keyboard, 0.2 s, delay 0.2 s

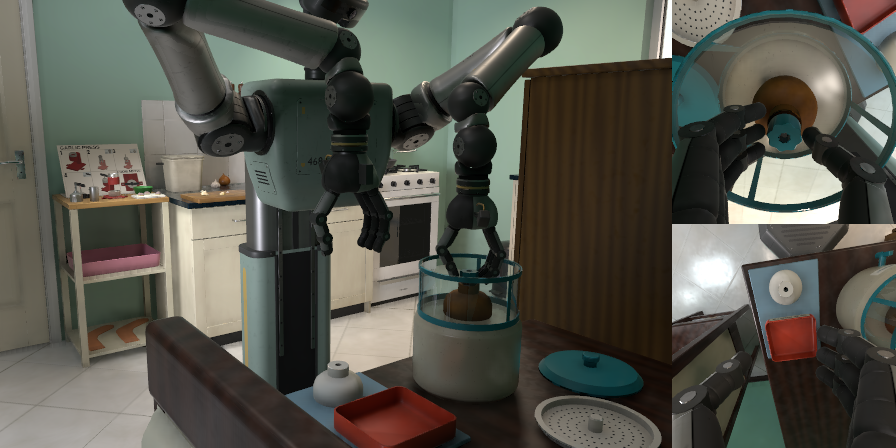R 22 200 919, 0 100 0, 85 0 52, 64, tips 0 -42 145, 23 40 146, 0 40 146, -23 40 146. L 250 282 1039, 0 100 0, -100 0 7, 37, tips 0 28 145, 23 -26 146, 0 -26 147, -23 -26 146. Base. Camera 1252, 0 18 98, 100 0 0

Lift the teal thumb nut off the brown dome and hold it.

L> a1 q1 x22 thumb 0 -2 0 ring 0 2 0
